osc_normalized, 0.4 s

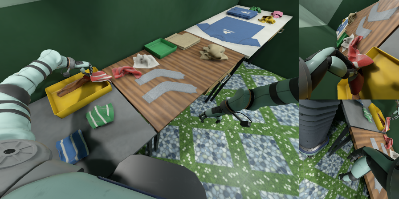R 423 -209 854, 0 -24 -97, 2 97 -24, 53, tips 13 7 104, 18 72 106, 3 72 105. L 562 536 912, 17 -4 -99, -80 58 -16, 0, tips 14 -21 104, 17 -34 102, 4 -33 103. Base. Head 14 49. Camera 121 21 1383, 56 16 -81, 25 -97 -2

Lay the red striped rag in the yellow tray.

[0.000, 0.000, 0.000, 0.000, 0.000, 0.000, -0.32, 0.000, 0.000, 0.000, 0.000, 0.000, 0.000, 0.000, 0.000, 0.000, -0.060, 0.047, -0.063, -0.009, 0.005, 0.000, 1.00, 0.000, 0.000, 0.000, 0.000, 0.000, 0.000, 0.000, 0.000, 0.000, 0.000, 0.000, 0.000, 0.000, 0.000]
